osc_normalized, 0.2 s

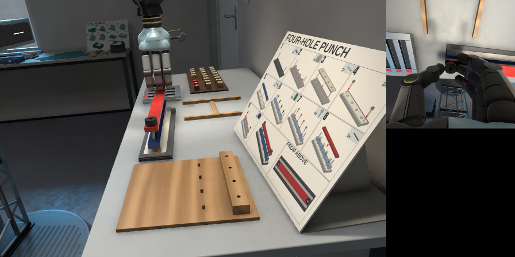R 602 152 116, 0 0 -100, 13 -99 0, 27, tips 0 -26 176, 30 23 178, 0 24 179, -30 23 178. Base. Camera 768 -801 360, -7 91 -40, 100 4 -8

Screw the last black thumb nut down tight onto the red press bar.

[0.001, 0.005, -0.001, -0.001, 0.000, -0.009, 0.85, 0.000, -0.041, 0.001, 0.000, -0.003, 0.001, 0.000, 0.034, -0.003, 0.000, -0.002, 0.001, 0.000, 0.000, 0.000]
